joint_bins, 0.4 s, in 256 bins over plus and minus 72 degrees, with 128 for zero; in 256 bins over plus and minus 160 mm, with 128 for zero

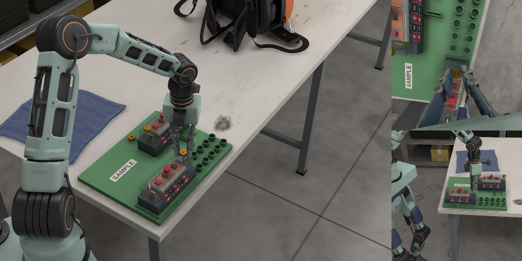R joints -54 39 -40 102 31 51 132, 485 201 986, 0 0 -100, 74 -67 0, 22. Torso joints 423. Base. Camera -101 -791 2066, 40 64 -66, 84 -54 0

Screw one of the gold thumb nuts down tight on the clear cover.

128 128 128 127 127 129 129 60 128 128 128 128
